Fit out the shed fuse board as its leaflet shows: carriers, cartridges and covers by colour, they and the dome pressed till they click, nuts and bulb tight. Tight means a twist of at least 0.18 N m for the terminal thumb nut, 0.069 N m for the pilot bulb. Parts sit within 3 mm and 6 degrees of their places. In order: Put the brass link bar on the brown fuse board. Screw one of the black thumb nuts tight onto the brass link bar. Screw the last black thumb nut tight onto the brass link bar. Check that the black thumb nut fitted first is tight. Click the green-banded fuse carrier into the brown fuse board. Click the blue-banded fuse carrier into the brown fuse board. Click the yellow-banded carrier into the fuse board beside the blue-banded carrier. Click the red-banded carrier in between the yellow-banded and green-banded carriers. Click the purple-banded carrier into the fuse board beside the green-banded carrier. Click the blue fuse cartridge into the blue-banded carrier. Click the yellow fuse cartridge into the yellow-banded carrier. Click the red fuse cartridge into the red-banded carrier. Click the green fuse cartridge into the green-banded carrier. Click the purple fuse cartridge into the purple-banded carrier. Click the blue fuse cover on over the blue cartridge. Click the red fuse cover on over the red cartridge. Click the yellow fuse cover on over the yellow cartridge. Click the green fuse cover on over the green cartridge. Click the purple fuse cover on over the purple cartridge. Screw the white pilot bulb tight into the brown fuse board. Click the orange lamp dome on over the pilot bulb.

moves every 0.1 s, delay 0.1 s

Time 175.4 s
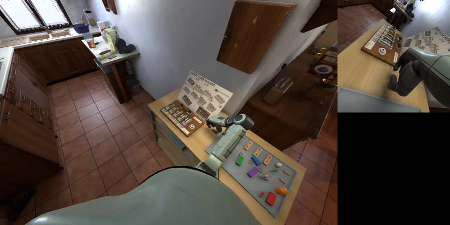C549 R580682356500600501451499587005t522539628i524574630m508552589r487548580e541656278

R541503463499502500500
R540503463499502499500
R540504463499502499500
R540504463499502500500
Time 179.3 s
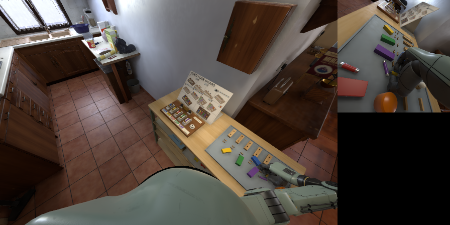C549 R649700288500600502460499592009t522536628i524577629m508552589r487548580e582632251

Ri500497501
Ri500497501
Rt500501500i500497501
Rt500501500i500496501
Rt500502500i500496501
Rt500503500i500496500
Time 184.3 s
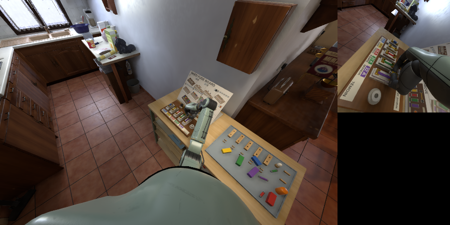C549 R536682393500600500448501585000t522544629i525568631m508554576r487551568e524653296

R462497537501498500500
R462498536
R463499535501499501500
R470504528
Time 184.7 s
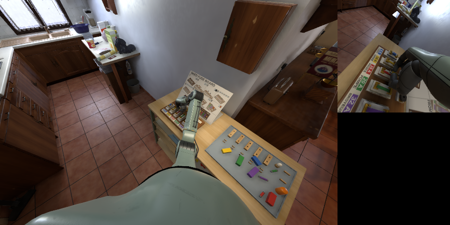C549 R517681411500600499446501584000t522544629i525568631m508554576r487551568e517644310

R481509519501499500500
R491508509
hold
Rt500503499i500496497
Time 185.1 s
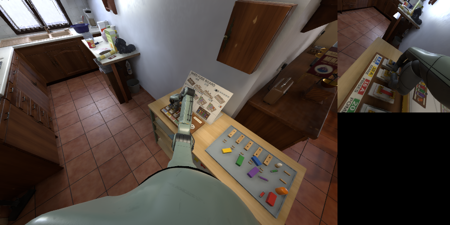C549 R509684418500600499445501583000t522544629i525568631m508554576r487551568e515641313

Rt500502499i500497498m500500502r500500501
Ri500498498m500499504r500499503
Rm500499505
Rr500499503
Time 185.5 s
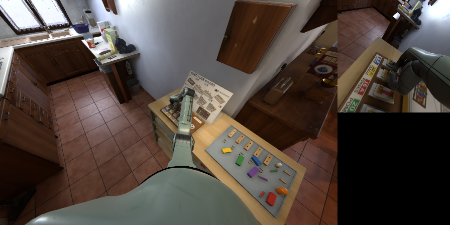C549 R509684418500600500445500583000t522544628i524569631m508553578r487551570e515641313

hold
hold
R500504501500501500500
R501508503t500501500m500500501r500500501
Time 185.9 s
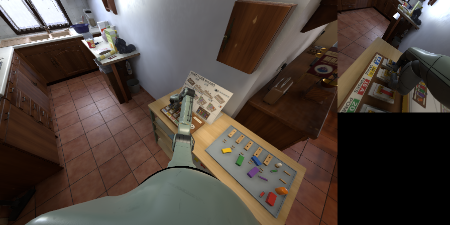C549 R509685419500600500445500584000t522544628i524569631m508553581r487550572e515642313

R501508503
R501504502
R499502500
R497502498
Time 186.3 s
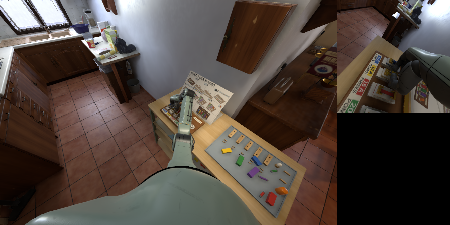C549 R509687420500600500446500584000t522543629i524569630m508553581r487550573e515641313

R497503497
hold
R501503499
R503502500
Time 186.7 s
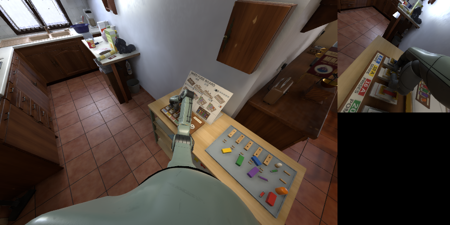C549 R509688419500600500446500584000t522543629i524569630m508553581r487550573e514642312

R502502501
R501502502
R500502502t500503499
R499503503i500497499r500500499
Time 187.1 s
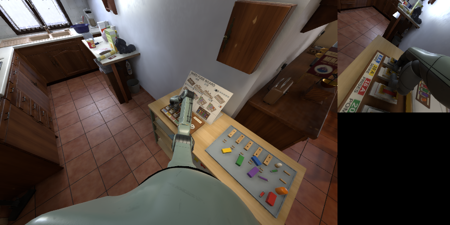C549 R509688419500600500445500584000t522543629i524568630m508553581r487550573e514642313

R499505502t500504499m500500499
R500506500m500500497r500501498
R501506500t500505499i500497499r500501497
Rm500500497
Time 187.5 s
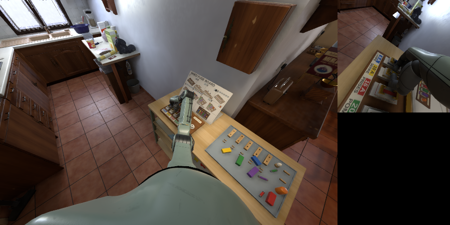C549 R509689419500600501445499584000t523543628i525568630m508553579r487551570e515642313

Rm500501497r500501497
hold
Rt500503499
R500504501t500501500i500499500m500499501r500500501
R500502501t500499500i500501500m500499502r500499501
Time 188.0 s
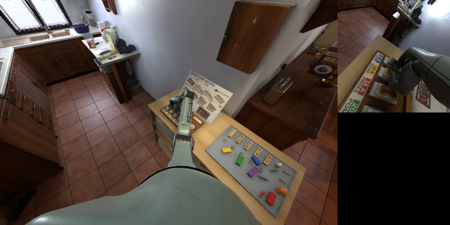C549 R509689419500600500445500584000t523543628i525568630m508554576r487552568e515642313

hold
R500501500t500499500i500502500
R500498500t500499500
R500493500t500497500i500504500
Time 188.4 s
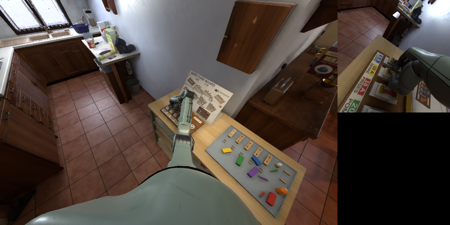C549 R509688419500600500446500584001t523541628i525570630m508553578r487551569e514642312

R500487500t500496500
R501481499t500498500i499503500m500500503r500499503
R507476492500501500500m500500507r500499506
R514474482500502500500m500500507r500498508
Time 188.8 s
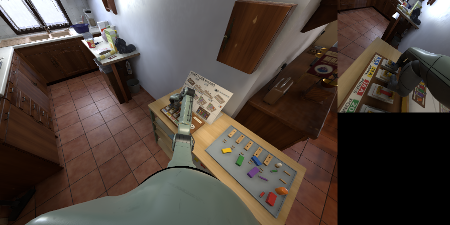C549 R510680418500600500446500584005t523539628i524573630m508553581r487550571e515642312

R523483471500503500500i500501500m500500507r500499507
R530494463499504500500m500500503r500499505
R533502458499504500500m500500503
R533504458499504500500m500500502
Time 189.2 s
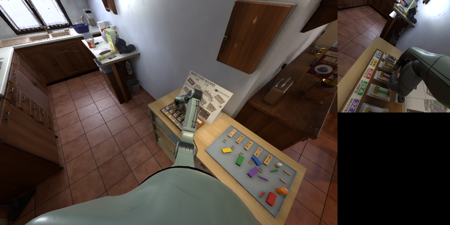C549 R522676403500600501451499587005t523539628i524574630m508553587r487548579e519650301

R533504458499504500500r500500501
R533504458499504500500
R533505458498504500500m500500501
R533505458498504500500
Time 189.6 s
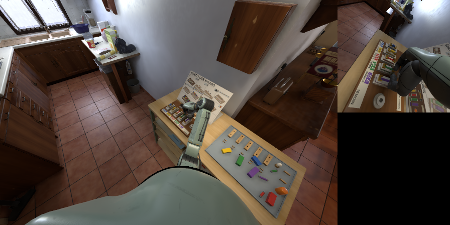C549 R537678384500600501457499590005t523539628i524574630m508553589r487548580e522658288

R533505458499504500500
R533505458499504500500
R533504458499504500500
R533504458499504500500
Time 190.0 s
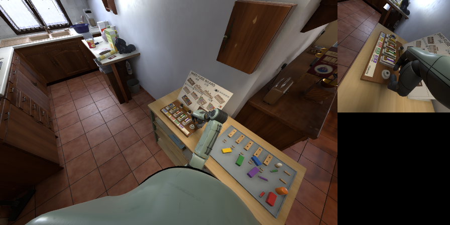C549 R551679366500600501462499593005t523539628i524574630m508552589r487548580e525663276

R533505458499504500500
R533505458498504500500
R533504458499504500500
R533505458499504500500
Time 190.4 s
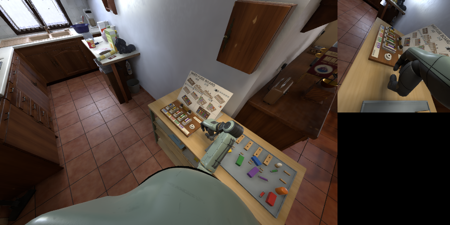C549 R564681350500600501468499595005t523539628i524574630m508552589r487548580e526665269

R533504458499504500500
R533504458499504500500
R534504458499504500500
R534504458499504500500
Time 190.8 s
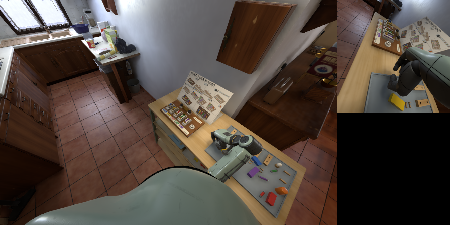C549 R580683329500600501474499597005t523539628i524574630m508552589r487548580e529666259

R533504458499504500500
R533504458498505499500
R533504458498505499500
R533504459499504500500
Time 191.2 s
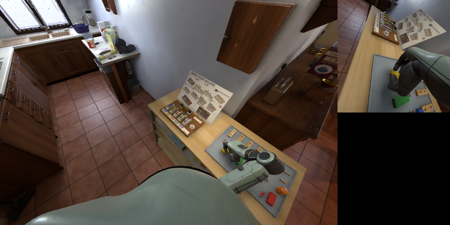C549 R594684311500600501481499598005t523539628i524574630m508552589r487548580e534665254

R534504458499504500500
R534504458499504500500
R533504458499504499500
R533504458499504499500
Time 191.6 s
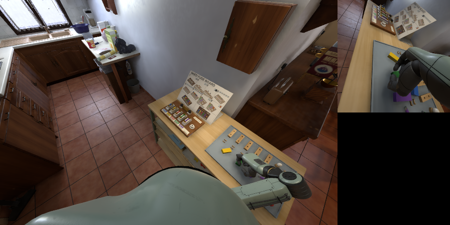C549 R609686292500600501487499599005t523539628i524574630m508552589r487548580e541663249

R533503459499504500500
R533504459499504500500
R533505458499504499500
R531506460499504499500
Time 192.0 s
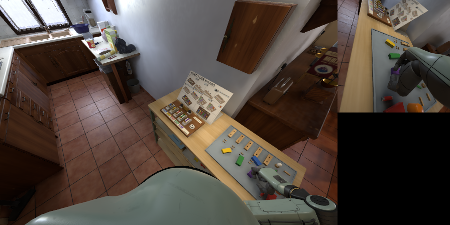C549 R623688274499600501493499600005t523539628i524574630m508552589r487548580e550659242

R524509470499503499500
R515512481499502499500
R507509491
hold
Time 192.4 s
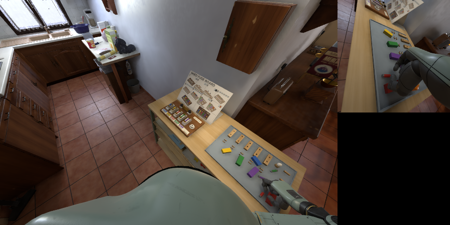C549 R631692264499600500496500600005t523539628i524574630m508552589r487548580e554656239

hold
hold
R500500500t500497500i500502500
Rt499496500i499504500
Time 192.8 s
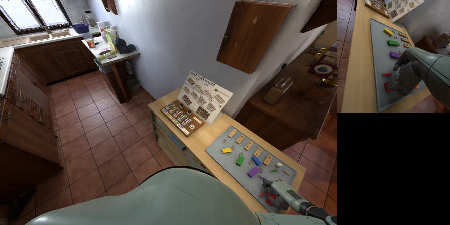C549 R631692264500600500496500600006t523538628i524575630m508552589r487548580e554656239

hold
Rt500498501
hold
hold
R496506500
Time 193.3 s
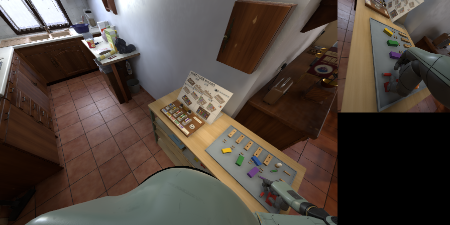C549 R631692264500600500496500600011t522535629i523578630m508552590r487548580e554656239

R493513500
R492517500
R493517499
R496514499500501500500
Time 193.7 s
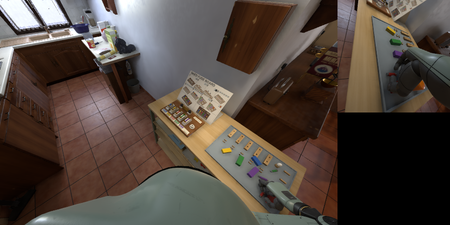C549 R629697264501600499496501600010t522537627i523578630m508553590r487548580e551659239

R498517500
R500515500501500501500t499494504
R500514499t499492505
Rt499491506
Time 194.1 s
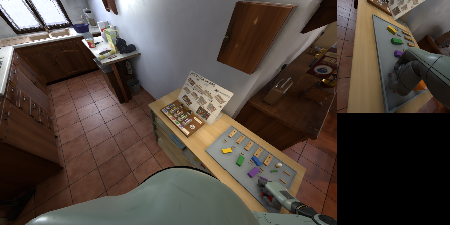C549 R629698264501600498497502600006t523540624i523578630m508553590r487548580e551659239

Rt499490507
Rt499489508
R500512499t499484508i500503500
R501506499t499482508i500504500
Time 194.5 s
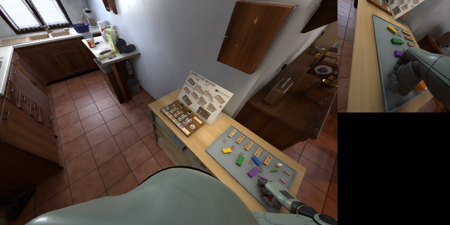C549 R629698264502600498497502600009t523537626i523579630m508553590r487548580e551659239

R501500499t498482507
R501497499t497486505
R502491500502501501500t499501499
R503490500501506500500t501508496
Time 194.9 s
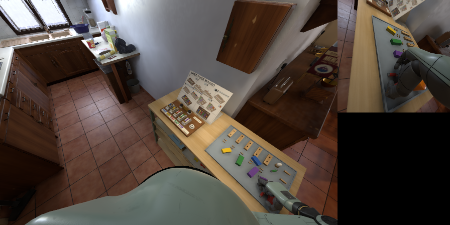C549 R628696264500600499498501600028t521520633i523582630m508552590r487548580e550659239

R504493500501509500500t501510496
R505495499501510500500
R506496499500511500500
R505495500500511500500
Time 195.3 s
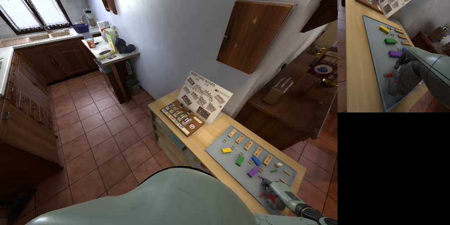C549 R630693264500600500511500599019t522529629i523582630m508552590r487548580e550659238

R504495501500509500500
hold
hold
hold
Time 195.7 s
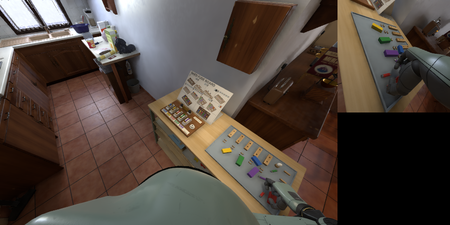C549 R632692264500600500521500598018t522530629i523582630m508553590r487548580e549660239

hold
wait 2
R496506500
R493513501
R492517502
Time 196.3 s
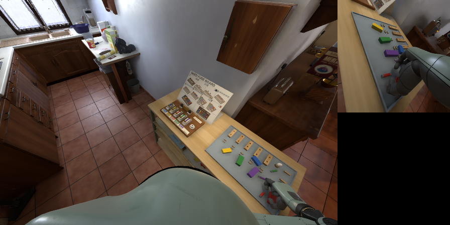C549 R630694264500600500521500598018t522530629i523582630m508552590r487548580e546661239

R493517502500501499500
R496515501
R499511500500500500500
R500505500
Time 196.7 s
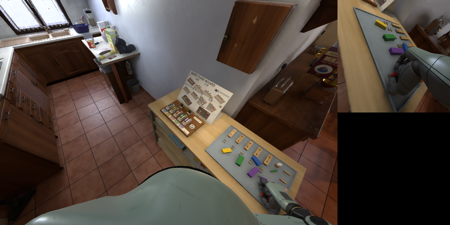C549 R628701265500600500522500598018t522530629i523582630m508552590r487548580e543662239

hold
hold
Rt500501500i500497501
Ri500496501
R500501499t500502500i500496501
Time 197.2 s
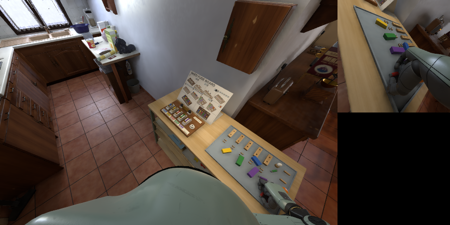C549 R628701265500600500522500598017t522530629i523581630m508553590r487548580e543662239

Rt500504500i500495501
Rt500504500i500495500
Rt500504500i500495500
Rt500503500i500495500
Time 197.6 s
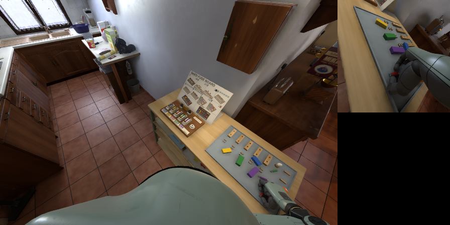C549 R628701265500600500522500598010t522534629i524575630m508552590r487548580e543662239

R500501500t500503500i500496501
Rt500503500i500496501
Rt500503500i500496501
Rt500504499i500495500
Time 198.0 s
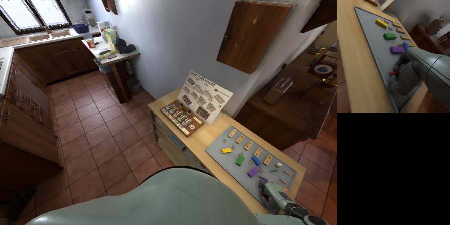C549 R629701265500600500522500598005t522538629i524570630m508552590r487548580e543662239

Rt500499499i500498500
Rt500501499i500499499m500500499r500500499
Rt501503498i501498498m500500496r500500496
hold
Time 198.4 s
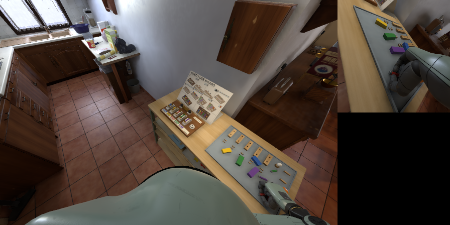C549 R628701265500600500522500598003t522538628i525568630m508552589r487548580e543662239

Rt501504499i501497499m500500496r500500496
Rm500500496r500500497
Ri500496499m500500496r500500497
Rt500503499m500500496r500500497
